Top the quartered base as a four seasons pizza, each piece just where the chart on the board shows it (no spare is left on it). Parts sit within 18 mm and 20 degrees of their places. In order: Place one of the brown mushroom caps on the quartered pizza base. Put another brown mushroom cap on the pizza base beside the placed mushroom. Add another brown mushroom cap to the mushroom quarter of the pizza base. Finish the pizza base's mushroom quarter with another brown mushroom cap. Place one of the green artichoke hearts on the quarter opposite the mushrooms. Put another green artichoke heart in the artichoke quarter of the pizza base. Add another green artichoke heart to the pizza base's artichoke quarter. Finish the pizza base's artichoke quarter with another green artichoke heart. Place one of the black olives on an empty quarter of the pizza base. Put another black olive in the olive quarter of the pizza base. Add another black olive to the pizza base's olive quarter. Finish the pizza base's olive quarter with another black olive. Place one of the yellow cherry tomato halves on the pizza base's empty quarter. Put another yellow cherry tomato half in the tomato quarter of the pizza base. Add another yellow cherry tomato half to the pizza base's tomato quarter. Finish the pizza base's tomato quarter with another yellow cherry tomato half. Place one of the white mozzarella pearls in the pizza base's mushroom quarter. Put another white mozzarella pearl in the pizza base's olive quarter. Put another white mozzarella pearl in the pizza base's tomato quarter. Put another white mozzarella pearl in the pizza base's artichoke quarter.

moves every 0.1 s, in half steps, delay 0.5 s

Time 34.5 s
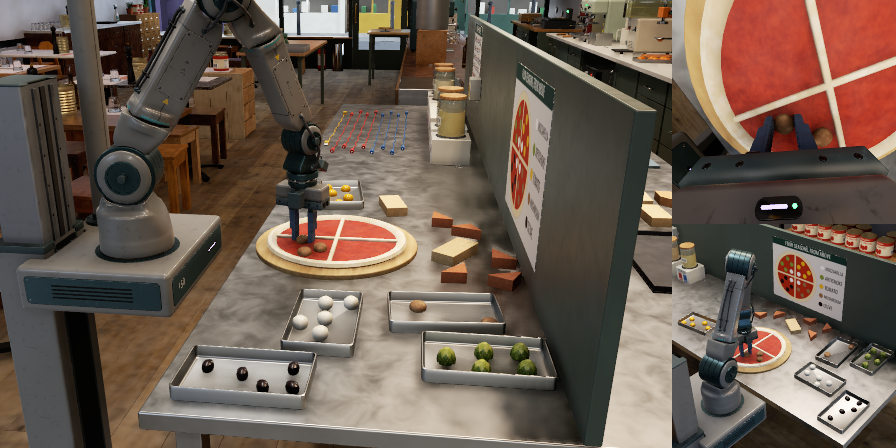C519 R479631601500600500592500462029e445497569

R514442480500502500500
R527434460500504500500
R544448438500506500500
R557468423500506500507
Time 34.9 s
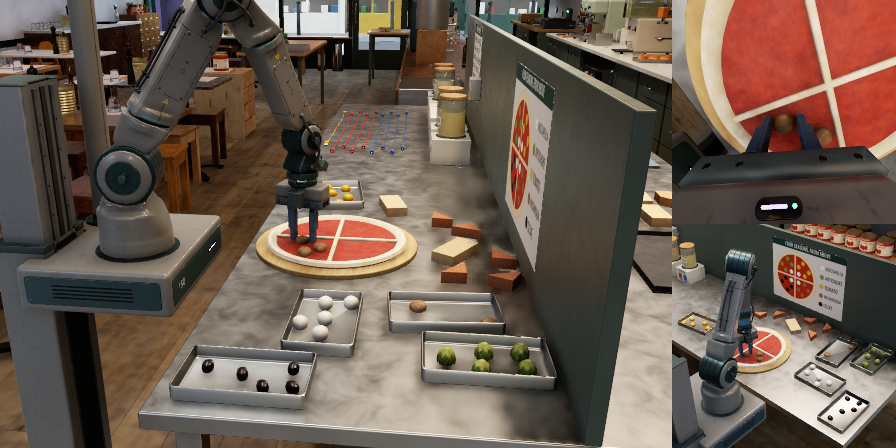C519 R479630601500600500592500462036e444497569

R565486416500508500500
R564494413500508500500
R564502413500508500500
R564506413500510500500
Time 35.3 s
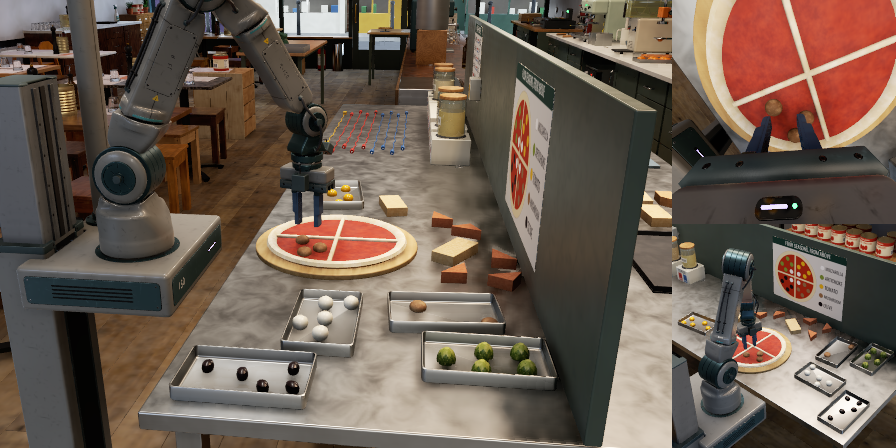C519 R483618595500600500592500460036e436492565

R564508413498510499500e535524456
R564508413498508499500
R564508413500508500500
R564508413500508500500
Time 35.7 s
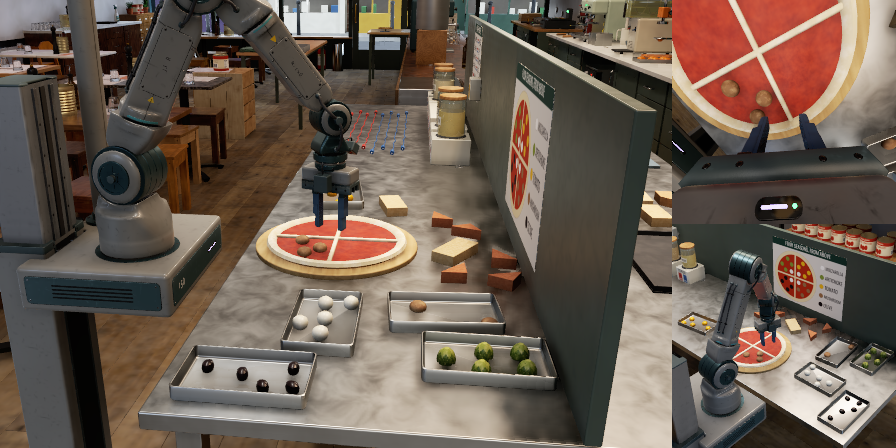C519 R495615580500600501590500455043e437493557

R563506415498508499500
R564504413498508499500
R564506413500510500500
R563514415500510500500
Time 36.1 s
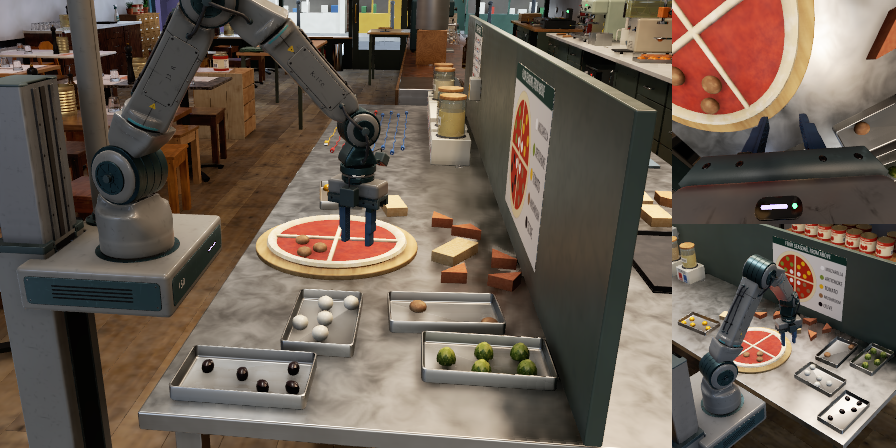C519 R510617559500600500586500449043e445498548

R557530423498508499500
R549542439498506499500
R530546463
R513540485
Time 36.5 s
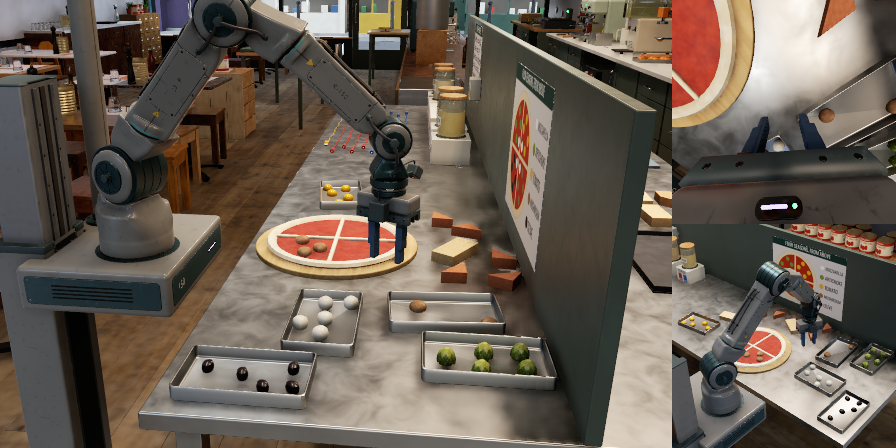C519 R522618543500600500583500445043e452505539

R501522498
R499508502
hold
hold
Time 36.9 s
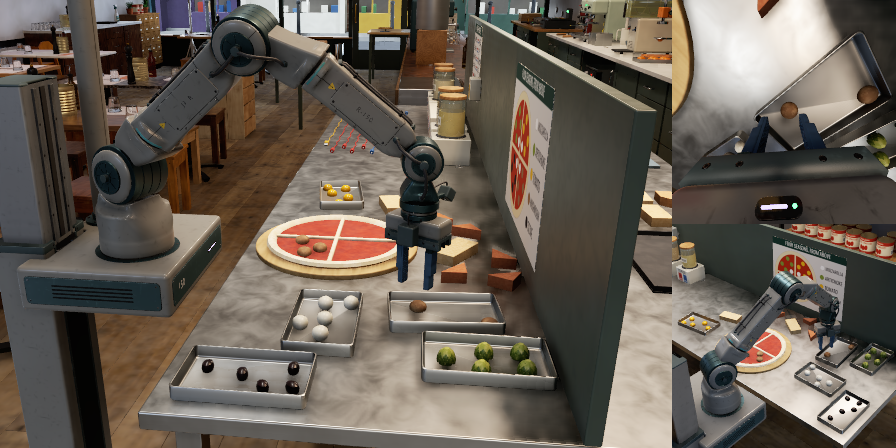C519 R535625526499600500580501439043e461516532

hold
R499502502
R499506502
R500510500
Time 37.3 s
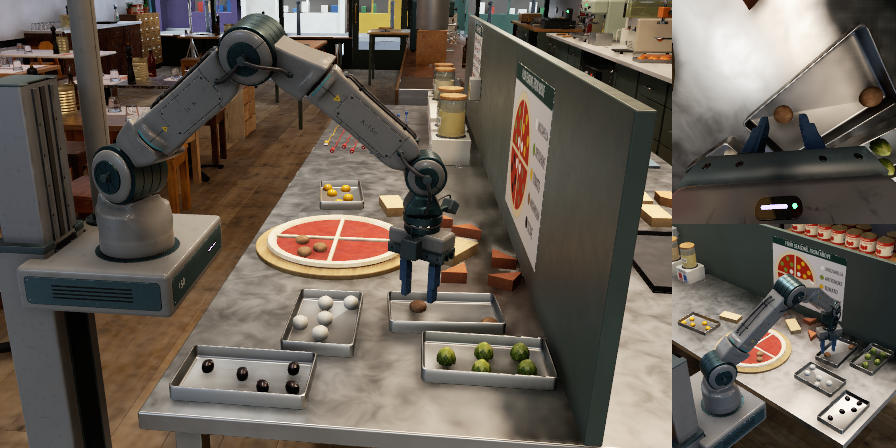C519 R536630525500600500580500439043e464519530

R500510500
R500510500
R500510500
R500510500
R500510500
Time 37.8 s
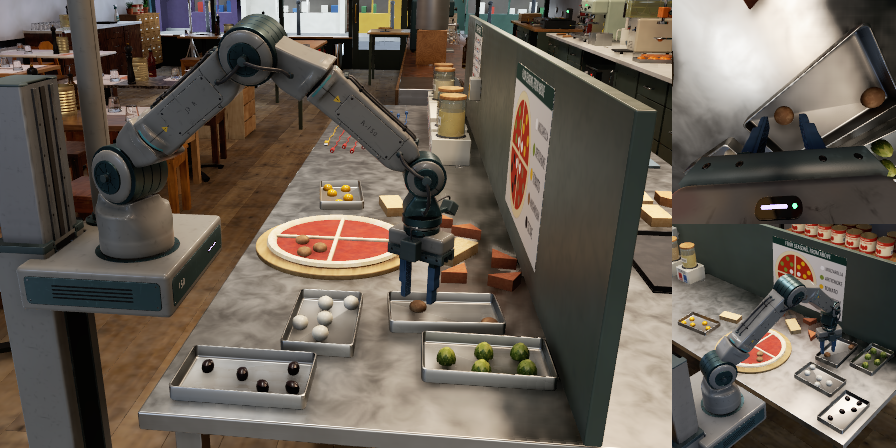C519 R535630525500600500580500439043e464519530

R500510500
R500510500
hold
hold
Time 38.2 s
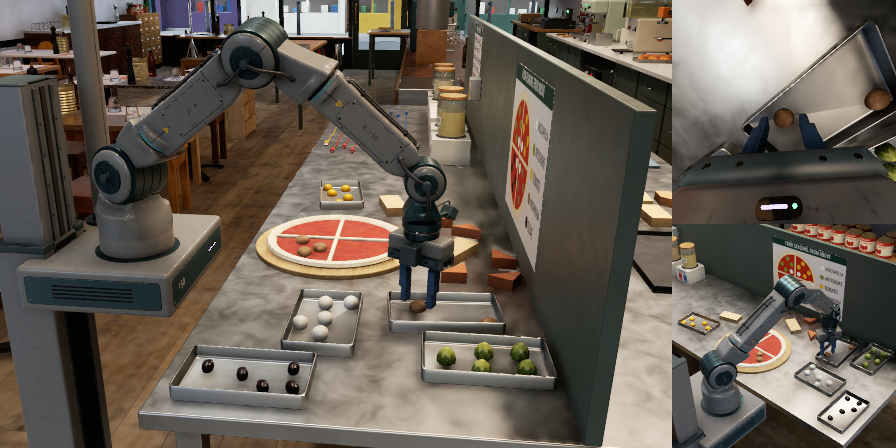C519 R536633525500600500580500439043e465520530

R500500500501500498484
hold
hold
hold
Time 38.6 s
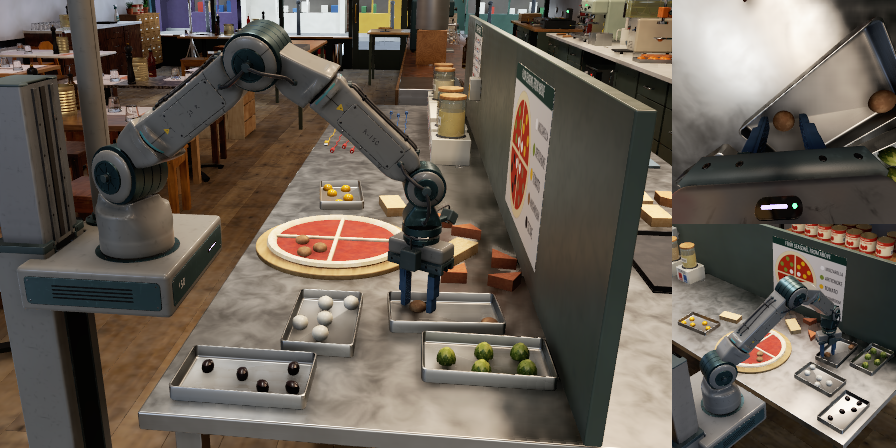C519 R536635525500600500580500439043e466521530

hold
R500500500500500500496
hold
hold
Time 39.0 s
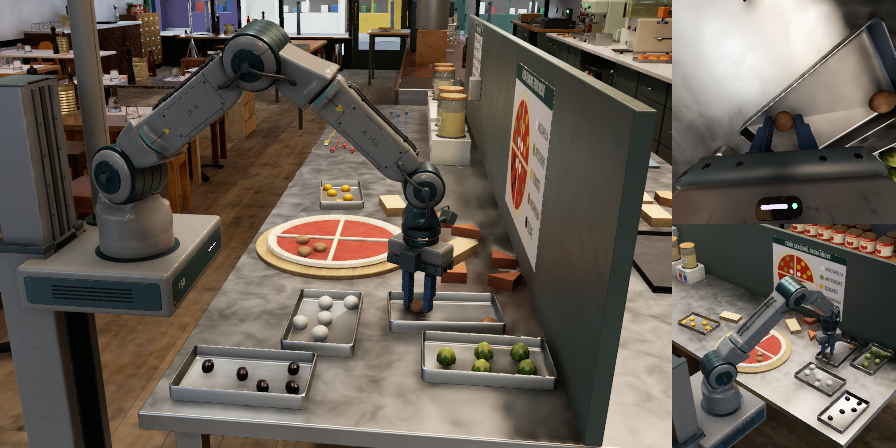C519 R536635525500600500580500439029e465522529

R500478500
R498456503
R482434519500502500500
R464428538499504502500
R444442561499506502500
R429466575502508501500
R423486581502510501500
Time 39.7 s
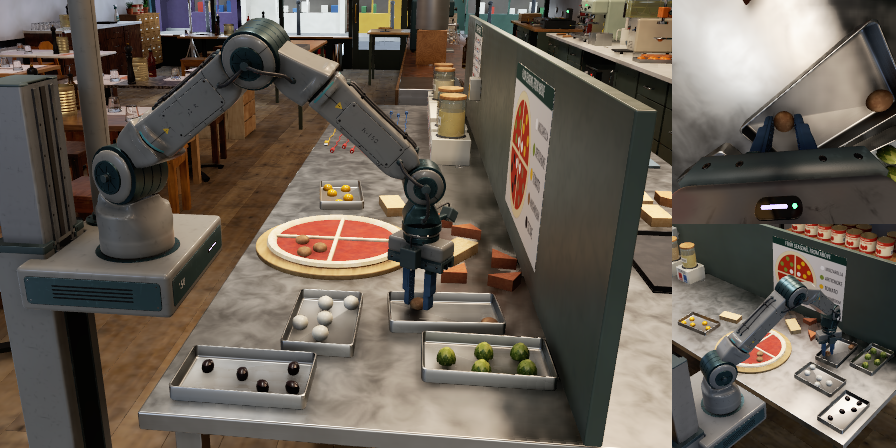C519 R536632525500600500580500439029e465521530

R423494581502510501500
R424500584500508500500
R422500582500508500500
R422500582502510501500
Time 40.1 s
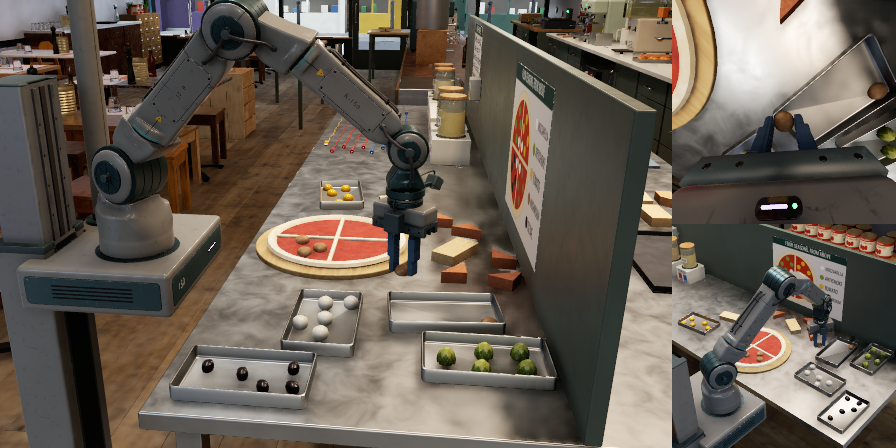C519 R527619535500600500577499437029e456510535

R422500582501510503500
R424500584499508502500
R424500584500508500500
R422502582502510501500
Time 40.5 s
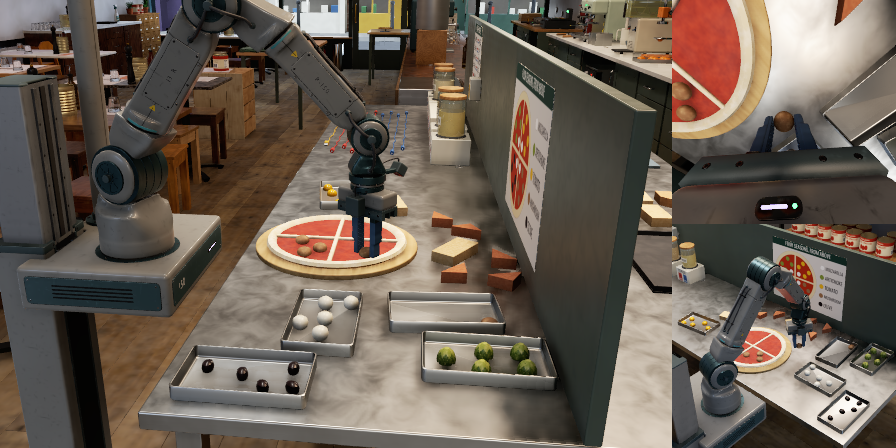C519 R511618552501600500573499432029e447500545

R422504582502510501500
R425510582502508501500
R428518577500508500500
R445534559500506500500
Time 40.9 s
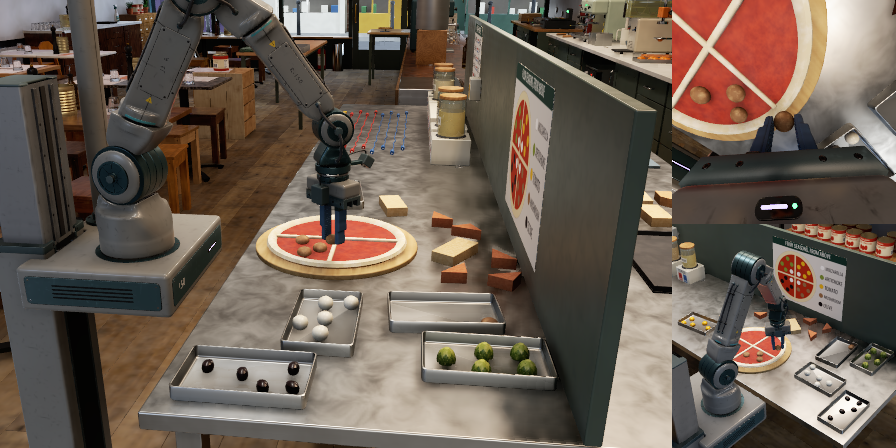C519 R494618570500600499568499427029e438493555

R464546538502504501500
R483546518
R495534504
R500522500
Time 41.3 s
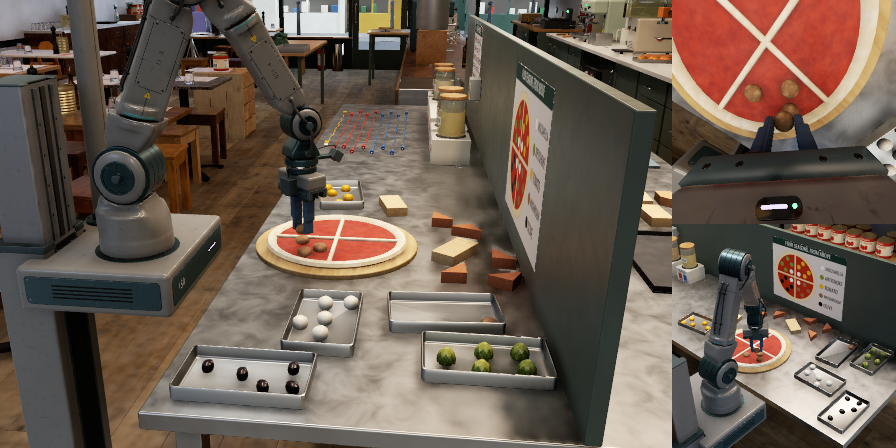C519 R478620587500600500563500422029e431490563

R500514500
R502506501
hold
hold
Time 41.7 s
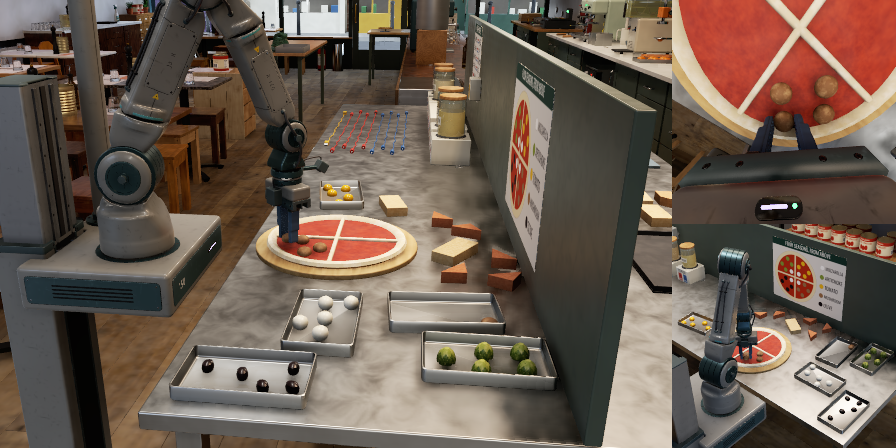C519 R471628594500600500561500421029e435492569

R501500498500500500510
R501500498500500500507
hold
hold
R500490500
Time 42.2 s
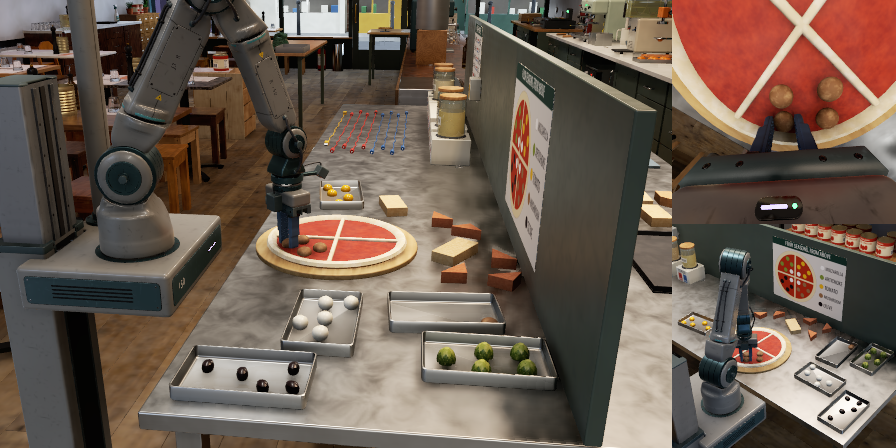C519 R471631595500600500561500421029e438493570

R497470501
R505450489500504500500
R520434467500510500500
R535440442500516500500
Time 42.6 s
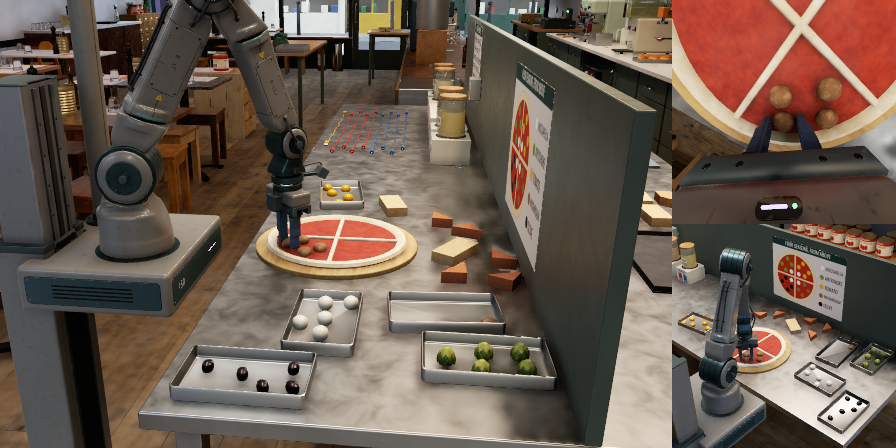C519 R472631594500600500561500421036e439493570

R546460422500524500500
R554480411500528500505
R557490406500528500500
R557496406500528500500
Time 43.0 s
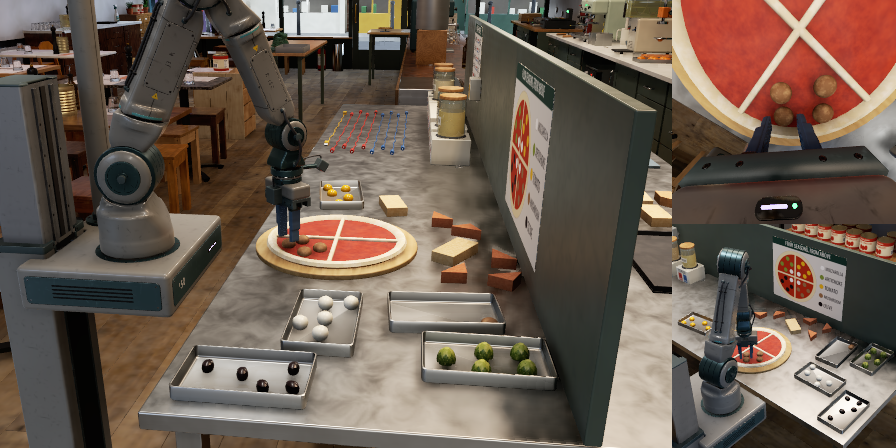C519 R472625594500600500560500420036e433491568

R557500406500530500500
R559504407498530499500
R557504406497528501500
R557504406500528500500
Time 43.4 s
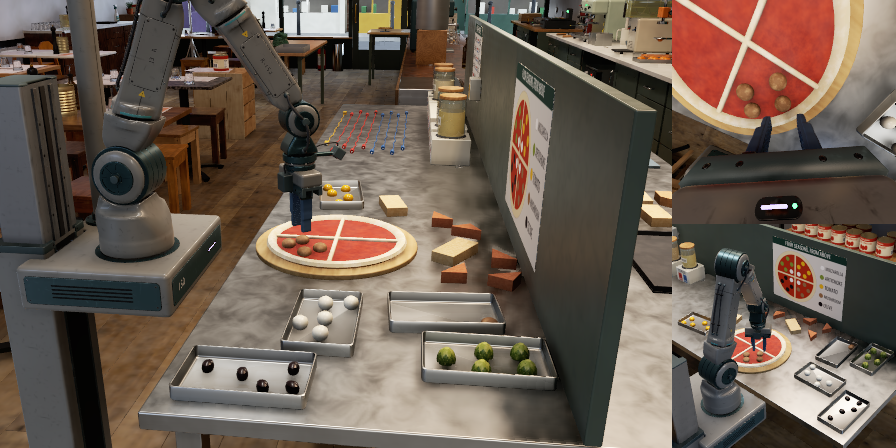C519 R479616581500600500549500413036e427489562

R557504406500530500500
R557506406498530499500
R557504406498528499500
R557504406500528500500
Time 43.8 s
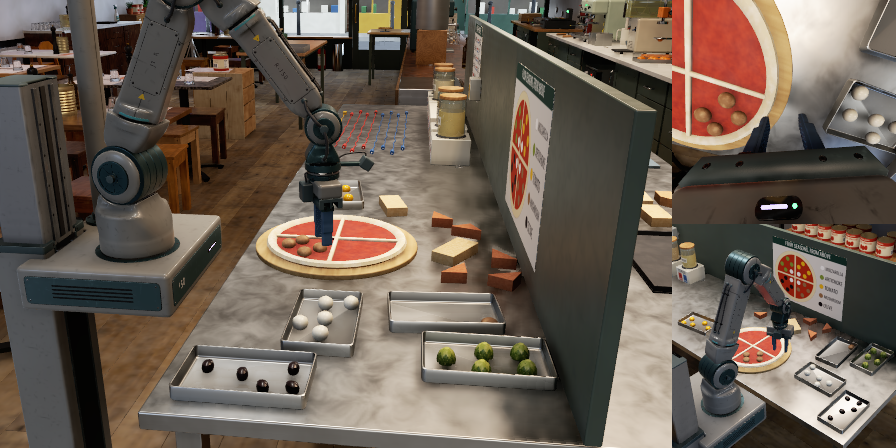C519 R493616558500600501527501404041e433491555

R557504406500528500500e539536454
R557504406498528499500
R557504406498528499500
R559502407501530498500
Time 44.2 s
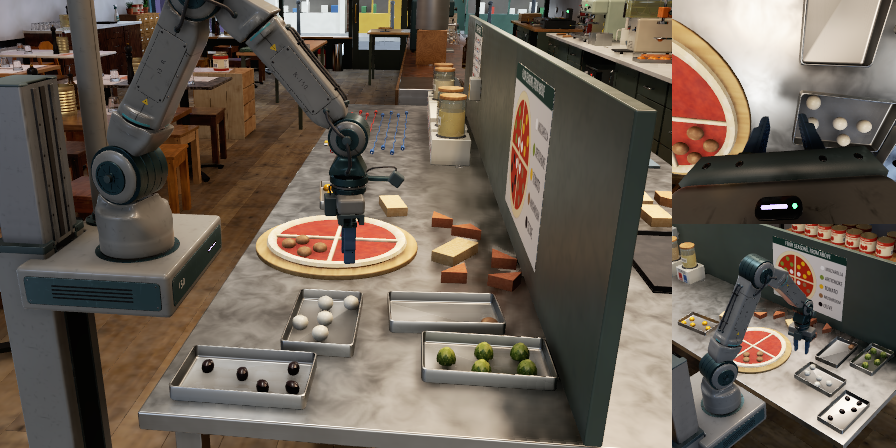C519 R504616541500600500508501400041e442496547

R559502407501530498500
R557502406498528499500
R557506406498528499500
R556514410500528500500
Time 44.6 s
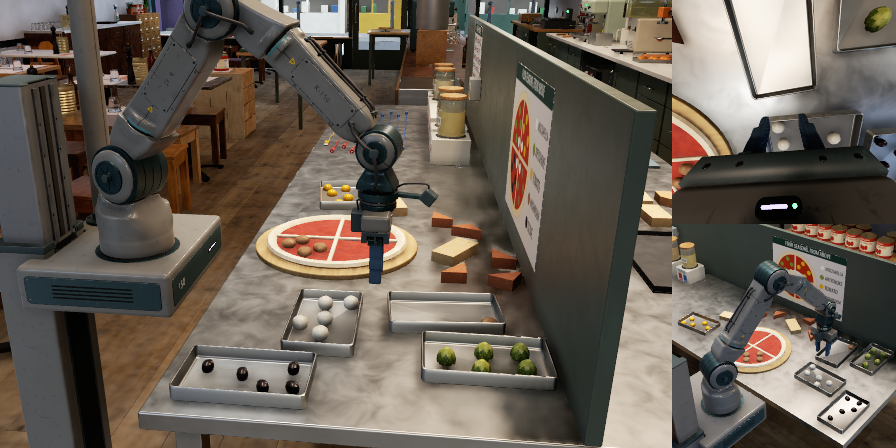C519 R517618518499600500485500401041e450504538

R551526414500526500500
R540534435498520499500
R521538466498510499500
R507530490
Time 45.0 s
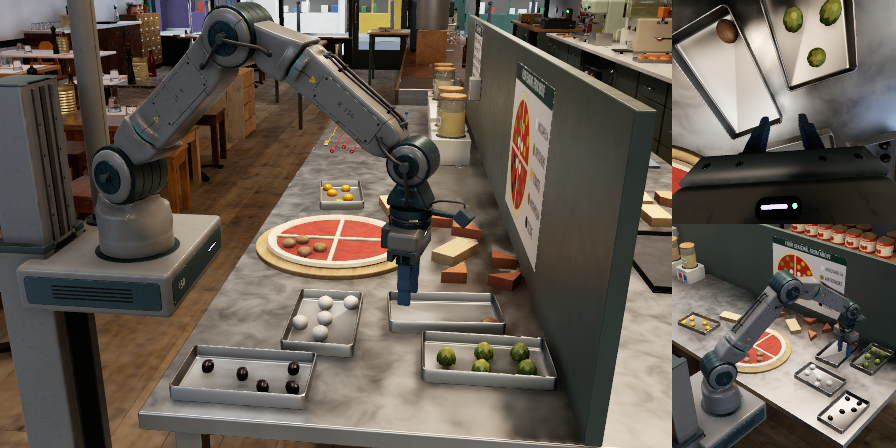C519 R529618498500600500464500407041e459515529

hold
R500504500
hold
hold
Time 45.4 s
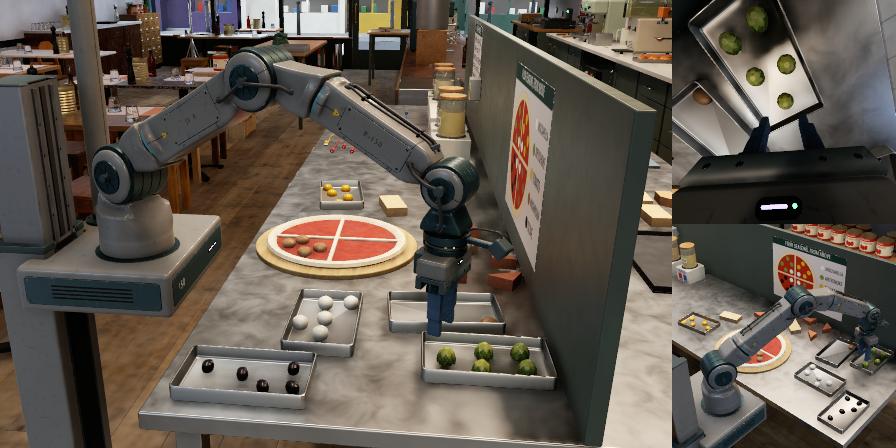C519 R539622482499600501449500414041e468531521

hold
R502504501
R502508501
R502510501
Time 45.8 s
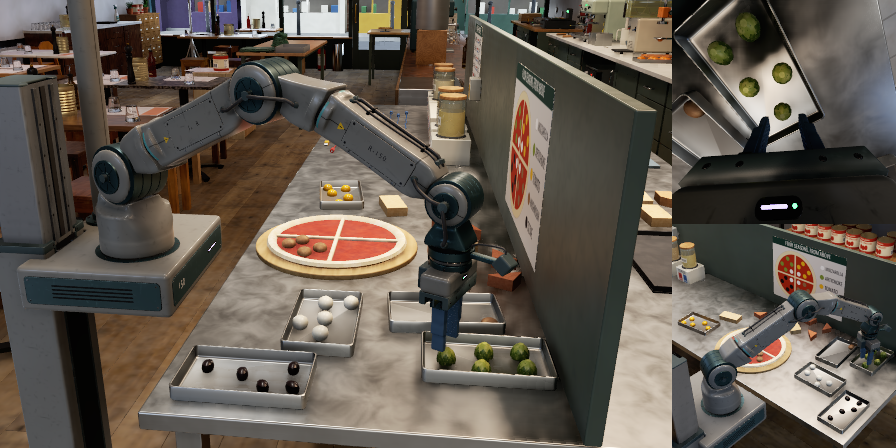C519 R541627480500600500447500415041e470534520

R502510501
R502510501
R502508501
R500508500
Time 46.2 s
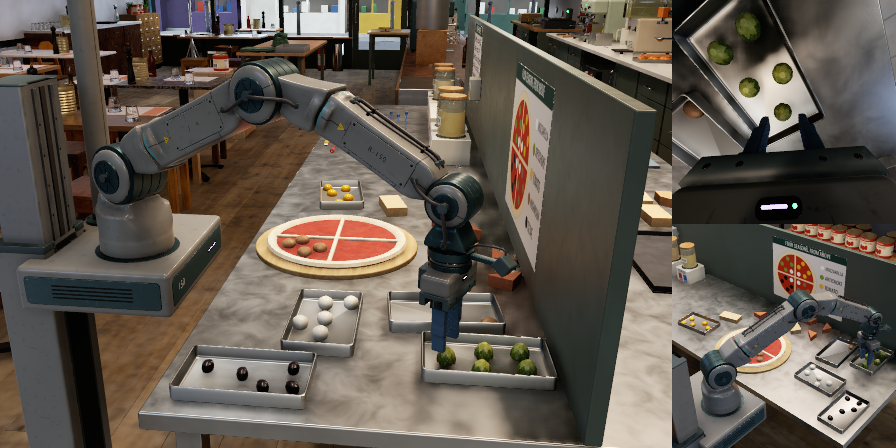C519 R541628480500600500447500415041e470535520

R500508500
R500510500
R500510500
R500510500
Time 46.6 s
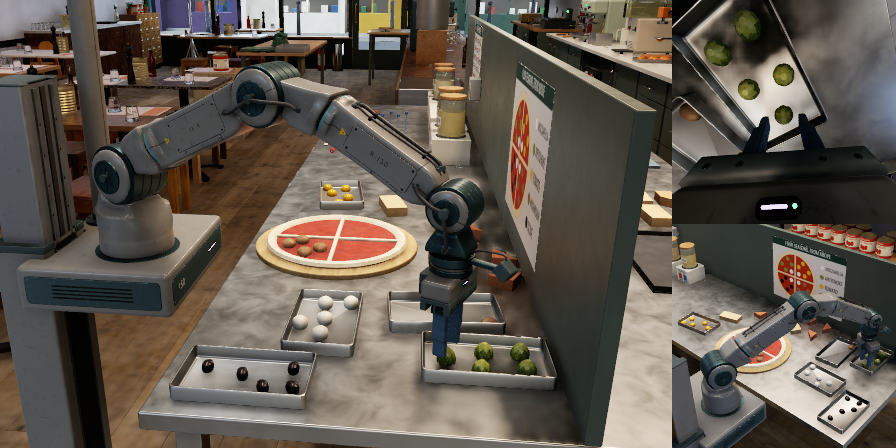C519 R541630480500600500447500415041e470536520

R500510500
R500510500
hold
hold
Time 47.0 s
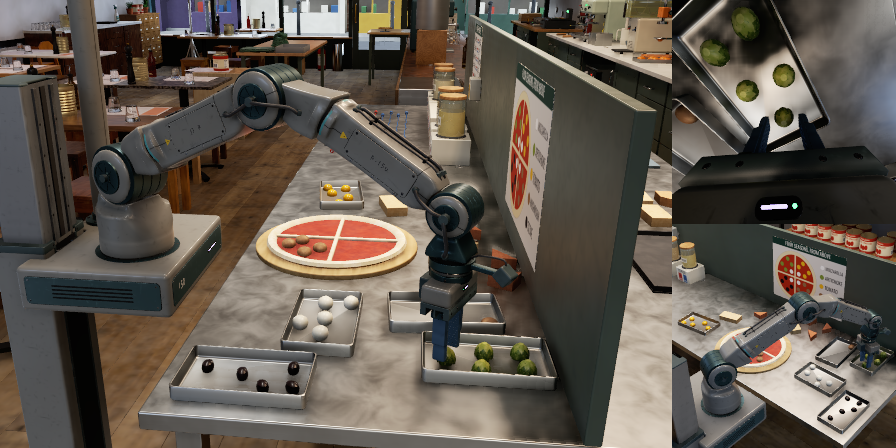C519 R541632480500600500447500415041e471537520

R500500500500500500484
hold
hold
hold
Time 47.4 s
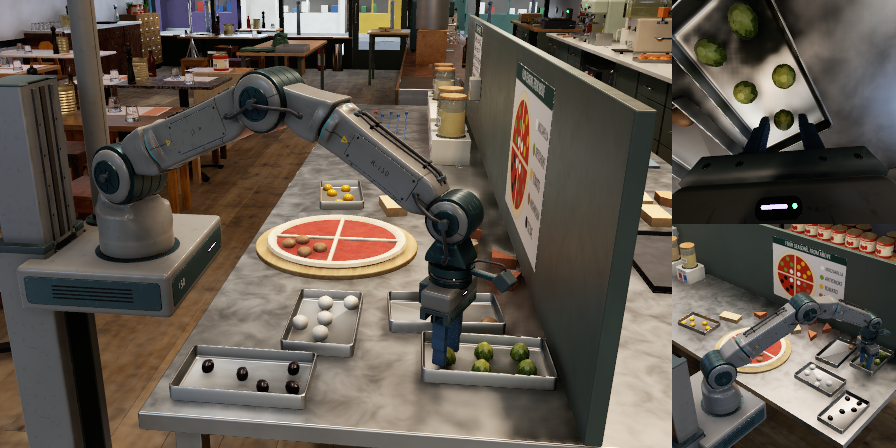C519 R541634480500600500447500415041e471538519

hold
R500500500500500500497
hold
hold
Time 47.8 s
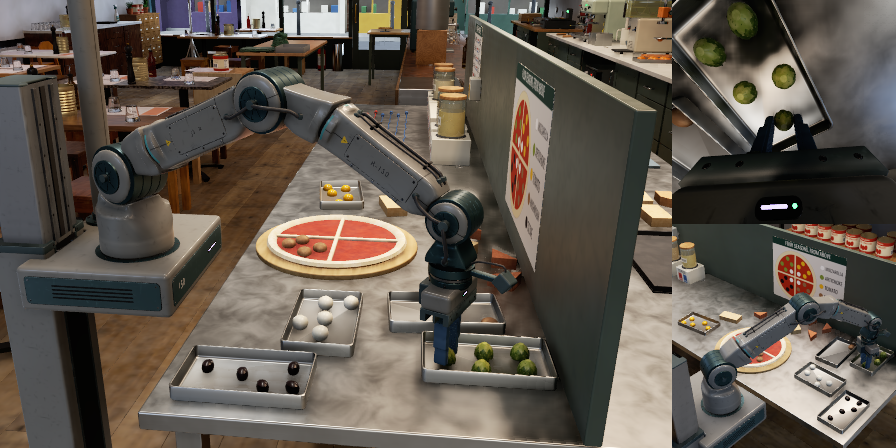C519 R541634480500600500447500415027e471538519

R499480502
R498458506500502500500
R494436527500506500500
R489430555500510500500
R484444584500514500500
R479466602500516500500
R479486609500518500500
R479494612502520501500
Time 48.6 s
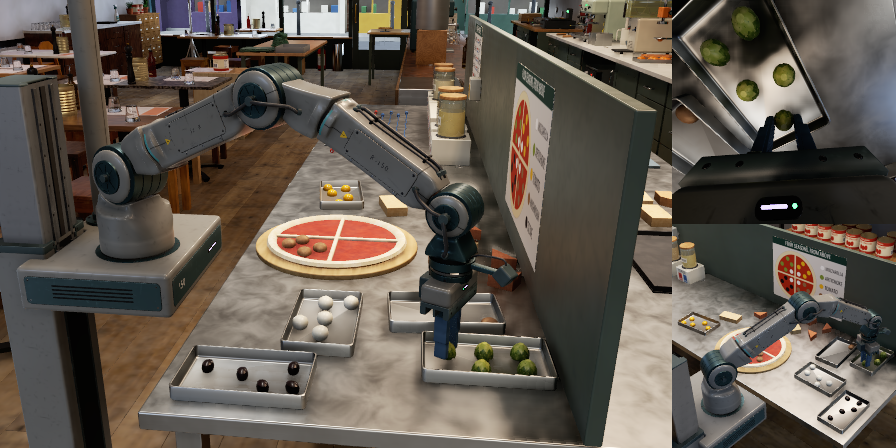C519 R541630480500600500446500416027e470536520

R479500612502520501500
R478500613500520500500
R478500613500520500500
R478498613502520501500
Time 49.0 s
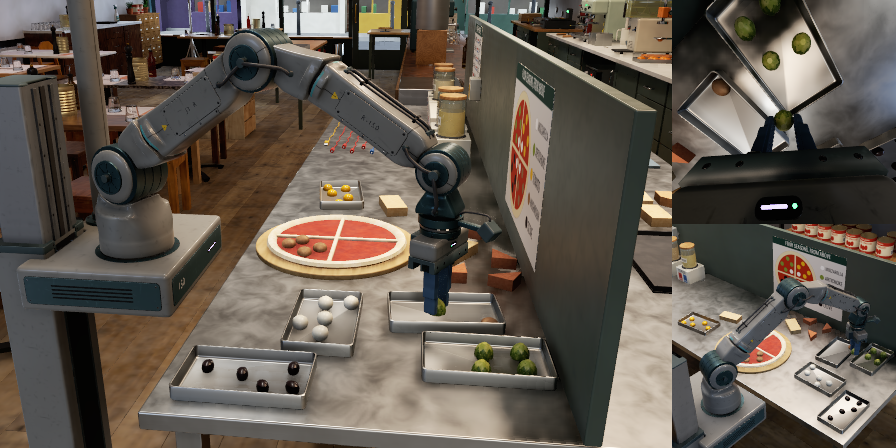C519 R538619496500600500439500421027e466521531

R478500611502518501500
R478500611500518500500
R479500612500520500500
R479500612502520501500
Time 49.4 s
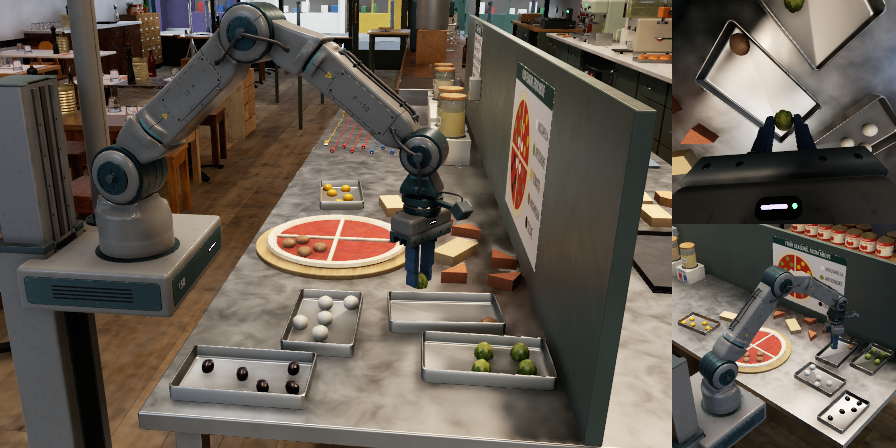C519 R534618520500600500428500431027e462512544

R479500612502518501500
R479500612500518500500
R478500613500520500500
R478500613502520501500
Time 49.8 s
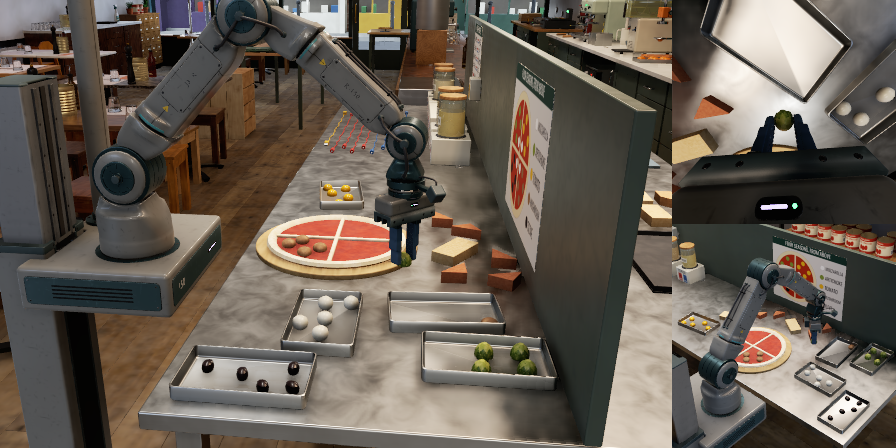C519 R529618544500600500419500442027e459506557

R479500612502518501500
R479502612502518501500
R479508612500520500500
R479516605500520500500
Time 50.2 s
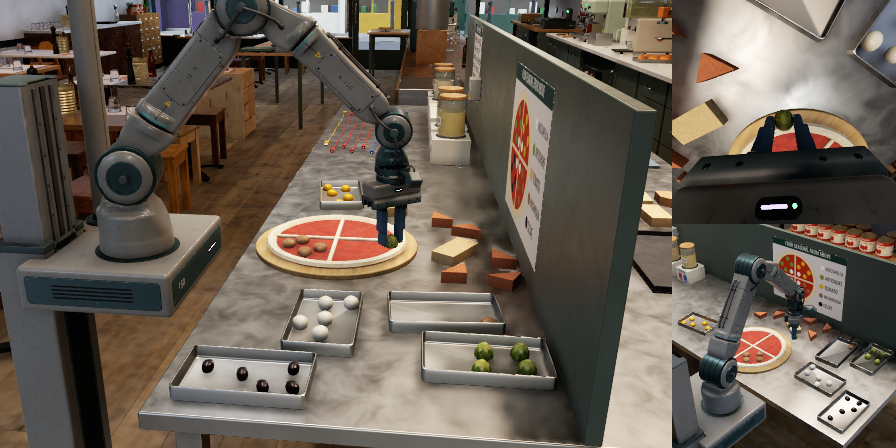C519 R525618567500600500411500454027e455504569

R485532582500514500500
R490546554502508501500
R495544525
R499534509501502498500
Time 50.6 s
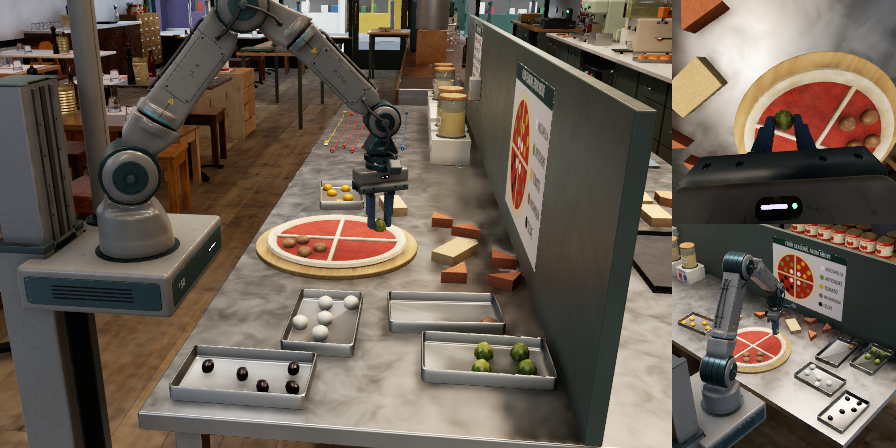C519 R521618588500600500406500465027e453503580

R500522500
R498514499
hold
R500502500
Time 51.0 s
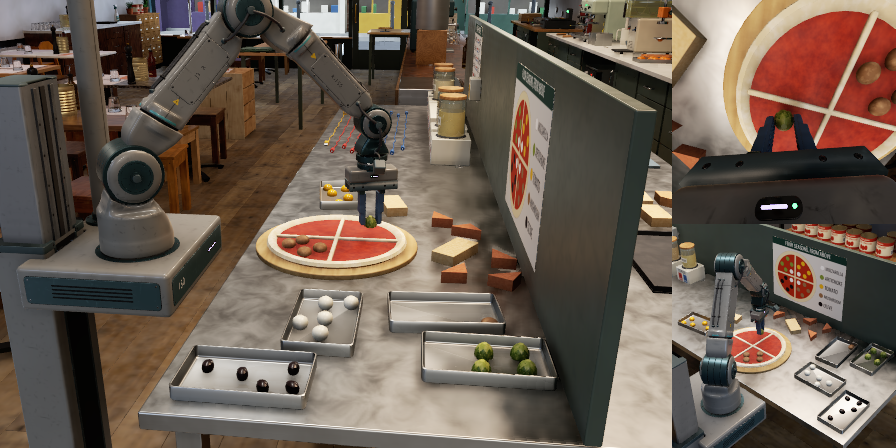C519 R517625609500600500403500477027e454507590

hold
hold
R500500500500500500506
hold
